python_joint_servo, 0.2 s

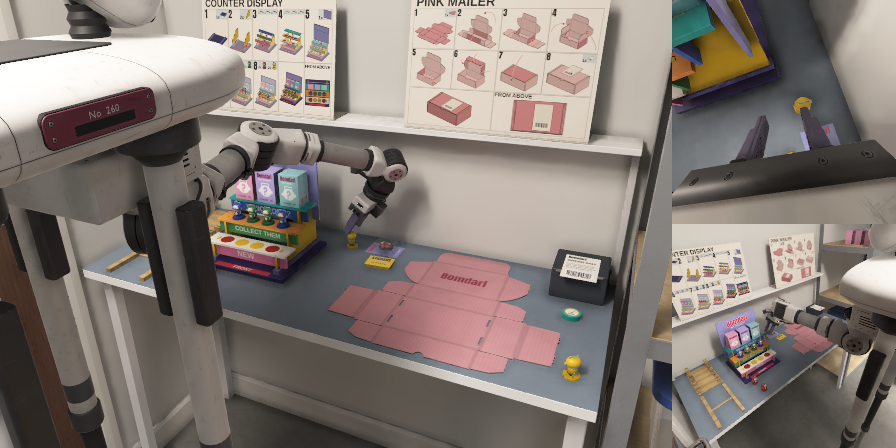R joints -15 96 115 62 98 92 49, 883 -24 85, 5 53 -85, 99 -10 0, 45. Torso joints 678. Base. Camera -387 -659 737, 80 43 -41, 46 -89 -4
arm.servo_j([-0.270, 1.672, 2.005, 1.084, 1.705, 1.599, 0.864])
arm.gripper.move(0.045)
torso.move(0.678)
base.move(0.000, 0.000, 0.000)

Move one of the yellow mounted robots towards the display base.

arm.servo_j([-0.201, 1.624, 2.017, 0.919, 1.718, 1.571, 0.944])
